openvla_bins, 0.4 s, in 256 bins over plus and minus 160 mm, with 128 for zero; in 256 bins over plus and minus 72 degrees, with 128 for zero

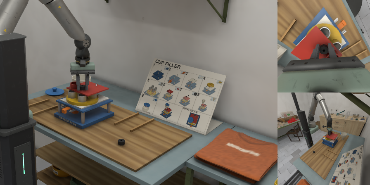R -269 -24 1767, -6 94 35, -97 3 -24, 28. Base. Camera 1590, 5 -93 -35

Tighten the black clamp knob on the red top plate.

130 128 129 131 74 108 100 128 128 128
